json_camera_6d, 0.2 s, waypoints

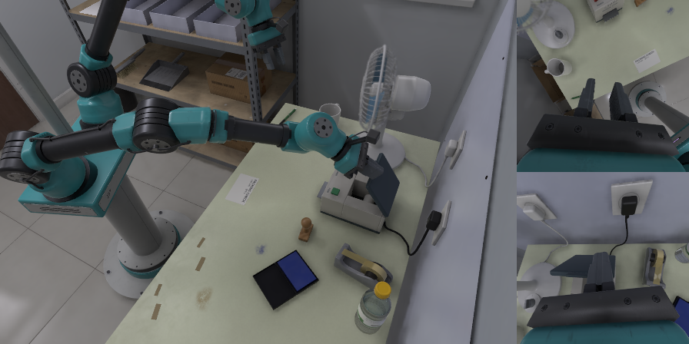R 298 -1 850, 83 52 18, -32 73 -61, 0. L 52 -333 1012, 36 84 40, -88 45 -15, 27. Camera 908, -9 -66 -75
{"right": {"position": [0.298, -0.001, 0.850], "rotation": [0.450, -0.445, -0.774, -0.324, 0.727, -0.606], "gripper": 0.000}, "left": {"position": [0.052, -0.333, 1.012], "rotation": [0.308, 0.296, -0.904, -0.879, 0.451, -0.151], "gripper": 0.027}}

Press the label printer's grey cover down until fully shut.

{"right": {"position": [0.294, 0.031, 0.916], "rotation": [0.490, -0.413, -0.768, -0.329, 0.728, -0.602], "gripper": 0.000}, "left": {"position": [0.138, -0.232, 1.021], "rotation": [0.431, 0.122, -0.894, -0.789, 0.531, -0.308], "gripper": 0.000}}
